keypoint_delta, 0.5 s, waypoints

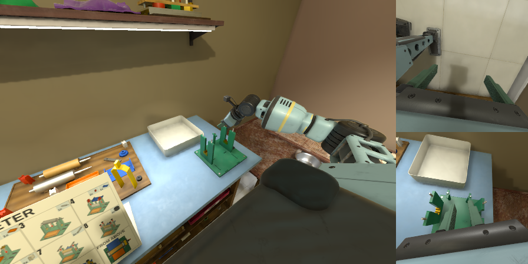R 128 390 608, -40 76 51, 57 -23 79, 28. L -253 1023 -290, 1 100 -1, -83 0 -55, 110. Base. Camera 1440, 0 59 81, 100 0 0

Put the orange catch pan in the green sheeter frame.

R427481496521556376547519533 L500500500 B500500500
